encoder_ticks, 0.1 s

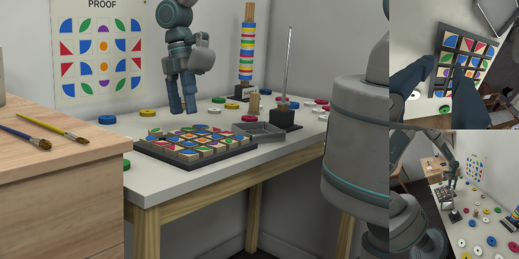R joints -11 48 101 8 48 -76, 510 120 84, -28 5 -96, -94 16 29, 43. Torso joints 229. Base. Camera -150 1013 348, 56 -78 -28, -80 -59 4
1923,2589,3192,2142,2592,1185,43,229,0,0,2048

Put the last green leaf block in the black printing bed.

1918,2606,3139,2166,2619,1253,43,229,0,0,2048
